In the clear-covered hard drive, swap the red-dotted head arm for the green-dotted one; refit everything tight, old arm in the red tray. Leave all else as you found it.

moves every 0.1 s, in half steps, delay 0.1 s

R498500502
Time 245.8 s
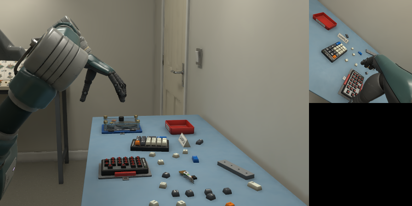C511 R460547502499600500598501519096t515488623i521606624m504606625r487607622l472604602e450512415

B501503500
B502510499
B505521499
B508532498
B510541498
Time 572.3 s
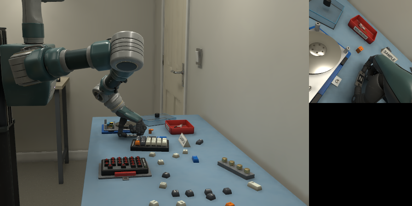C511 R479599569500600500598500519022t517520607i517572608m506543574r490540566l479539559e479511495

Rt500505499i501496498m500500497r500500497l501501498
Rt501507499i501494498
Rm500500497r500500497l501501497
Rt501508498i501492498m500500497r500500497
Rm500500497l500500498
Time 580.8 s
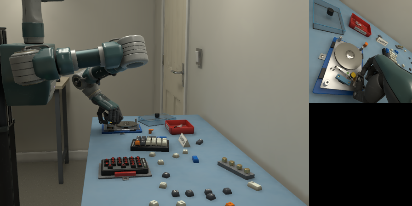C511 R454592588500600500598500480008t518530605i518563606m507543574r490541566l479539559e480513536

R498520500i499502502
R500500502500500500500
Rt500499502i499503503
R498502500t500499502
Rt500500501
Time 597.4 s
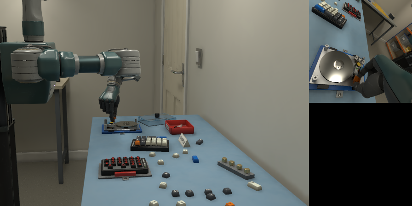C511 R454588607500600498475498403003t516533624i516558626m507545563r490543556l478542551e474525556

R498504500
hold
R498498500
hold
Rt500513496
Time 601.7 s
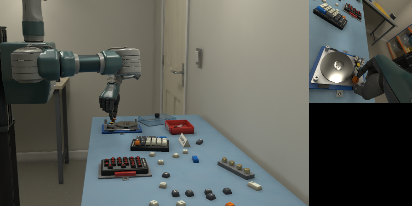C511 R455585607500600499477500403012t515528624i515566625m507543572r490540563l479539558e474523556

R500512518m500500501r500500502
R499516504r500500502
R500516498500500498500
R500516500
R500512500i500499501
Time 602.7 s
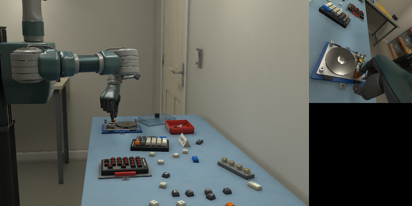C511 R455587611500600500479500402012t515528624i515566626m506543574r490540566l479539559e472524559

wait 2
R498500500
R498504500
R498510500i500500499
R498514500
R498518500e500518500
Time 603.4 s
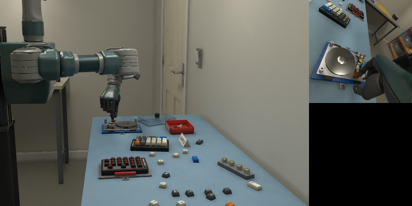C511 R455587611501600500479500402011t515528624i515565625m506543574r490540566l479539559e472524559

R500500500500500500500
R500498502i499502501
hold
hold
hold
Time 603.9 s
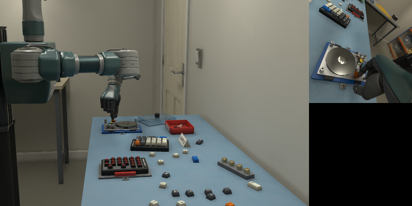C511 R455587611501600499479500402011t515528624i515565625m506543574r490540566l479539559e472525559

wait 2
R498506500502500500500
R498510500
R498514500
R498520502
R498524502i500502501
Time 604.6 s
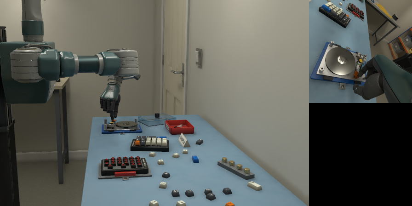C511 R455587611500600500479500402011t515528624i515564625m506543574r490540566l479539559e473525559

R500500502500500500500i500503502
R499500504502500500500
hold
R496502499
hold
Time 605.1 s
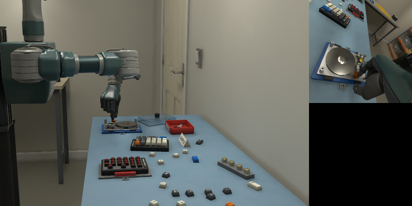C511 R455587611500600499479499402012t515528624i515567626m506543574r490540566l479539559e472525559

Ri499500499
R498500502
R498482502
R496464499
R497472497
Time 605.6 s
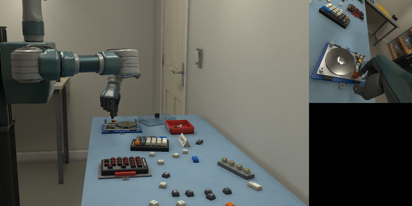C511 R455584611500600500479500402012t515528624i515566625m506543574r490540566l479539559e473523559

hold
R500498500
hold
hold
Rt500496501i500506502m500500504
Rt499484503i500518503m499503521
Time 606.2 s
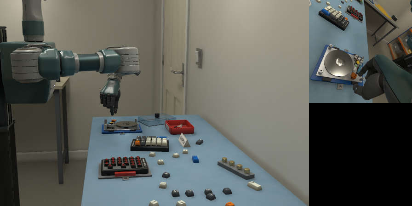C511 R455582611500600500479500402012t515528624i515566625m506543574r490540566l479539559e473522559

Rt500470501i505531501m498525543
Rt500466498i506531498m499549546
Rt501474496i505522496m501558529
Rt500486497i505511497m502539509
Rm502521500
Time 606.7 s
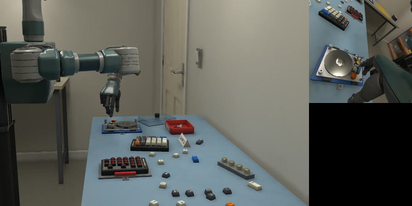C511 R455582611500600500479500402092t515491624i520602625m505594626r490540566l479539559e473522559

Ri503503499
R500500498500498500500t500503501i501498501m500496500
R512496492500486500500t500509501i501492500m500488500
R528492485500472500500t500511501i500489500e504478489
R550494478500452500500t500512501i500490500m500488500e508468479
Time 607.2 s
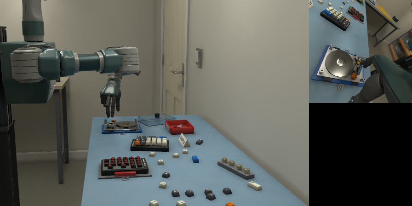C511 R456582611500600500484500401094t515491624i524601626m506600625r490540566l479539559e473522558

R568496469500436500500t500511500i500490500m500488500e515468466
R579498464500428500500t500511500i500488500m500488500
R581500464500424500500t500511500i500489500m500488500e525490440
R578500478498422500500t500511500i500489500m500488500e523506439
R572498497498422500500t500510500i500488500m500488500e517510448
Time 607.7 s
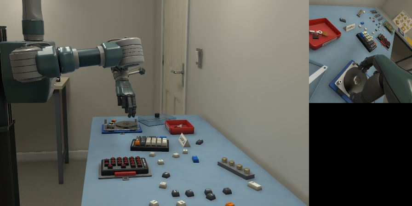C511 R475581603500600501540501408058t515509625i524582626m506581625r490540566l479539559e477515548

R560498533500422498500t500510500i500489500m500495500e510518471
R552498564500422498500t500509500i500494500m500496500e506528493
R549500580500420498500t500501499m500497499e502534500
R548502582500422498500t500505499i500496499m500494499r500500498l500500499e502538498
R547500577500424498500t500500499i500499500m500499500r499500500l501500500
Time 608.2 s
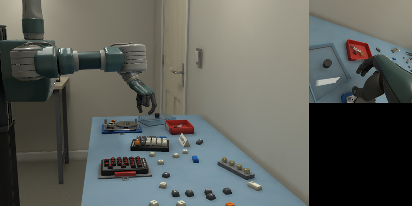C511 R493582615500600500594500466033t515522624i524570626m506569625r490540566l479539559e480522541

R544496573502428498500t500505500i500497500m500499500
R534500560502440500500t500500501i500502500m500502500r500500501l500500501
R525502544502456500500t500501500i500499500m500499500
R511502525502476498500i500502500m500501500
Ri500501500
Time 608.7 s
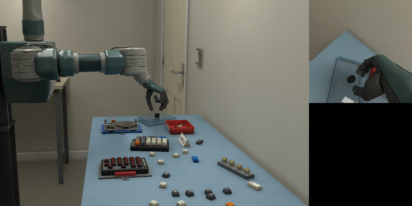C511 R503581629500600499599500516029t515524624i524568625m506568625r490540566l478539560e480522541

R498500502
hold
hold
hold
R496518501
R496534501e498574500
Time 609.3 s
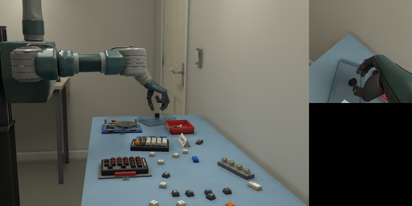C511 R504582631501600500598499520029t515525624i524569625m506569625r490540566l478539560e480522541

R498534502500500502500e496578499
R500526498
R498510500
hold
hold
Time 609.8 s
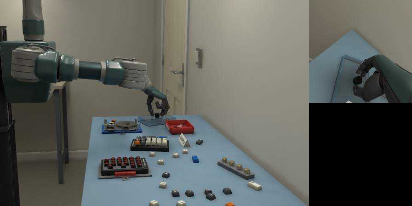C511 R503589631500600500598500519029t515525624i524569625m506569625r490540566l478539560e480533541

hold
Rt500503500i500495500m500496500
hold
Ri500495500m500496500
Rt500503500i500495500m500496500
Ri500495500m500496500
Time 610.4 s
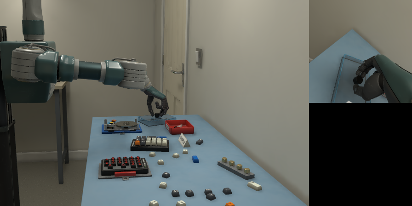C511 R503589631500600500598500519022t515527624i524564625m506565625r490540566l478539560e480533541

Rt500503500i500495500m500496500
Rt500503501i500499500m500496501
Rt500498500m500495500
Rt500502499i500497499m500499499
Rt500508498i499494499m500497498r500500498l501500498
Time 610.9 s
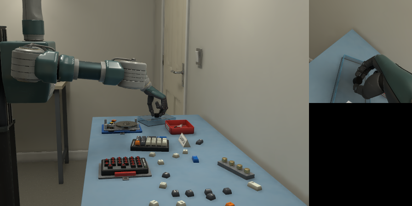C511 R503589631500600500598500519017t515528624i524561625m507560626r490540566l478539560e480533541

Rt501511497i499494498r500500497
Rt500509498i499496499l501501497
Rt501510497i499495498m499497498r500500497l501500497
Rt501511497i499494498m499496498r500500497
Rl500500498
Rt501512497i499493498m500495498r500500497l500500498
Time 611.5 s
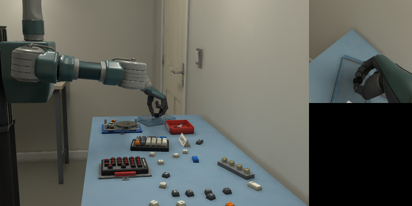C511 R503589631500600500598500519014t515530624i524559625m506560625r490540562l479539556e480533541

Rl500500498
R498498502m500494498r500501497l500501498
R498494502t501513497i498492498l500501498
R498490500r500501498
R498486500t501514496l500501498
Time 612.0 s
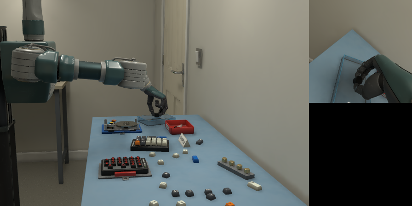C511 R503588631500600500598500519014t515530624i524559626m506560625r490541558l479540553e479533541

R498476500i499492497r499501499
R498462500l500501499
R491448494500504498500t502515495i499491496m500493497r499501499
R477440483500508498500t502516495r500501499
R458452469500512500500
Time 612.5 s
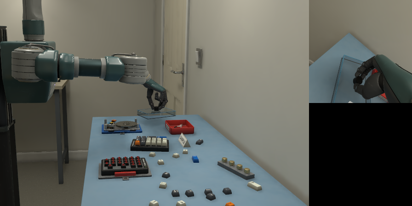C511 R502579630500600500598500518014t515530624i524559625m506560625r490542556l478541551e480528541

R442476453500516500500r500501499
R432496443498518500500
R428500442498518502500e505494477
R428500442500518502500e504478480
R427502442500518500500e501456484
